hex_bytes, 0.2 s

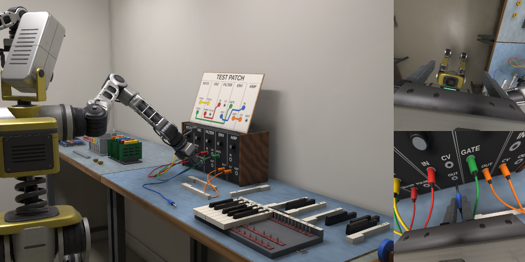R 5 428 1808, 57 73 37, 54 0 -84, 12. L -675 32 1682, 0 100 0, 92 0 39, 110. Base. Camera 495, 0 16 99, 100 0 0

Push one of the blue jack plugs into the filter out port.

7FC7F187581C79F7DCFFF800800800800800800000800800800
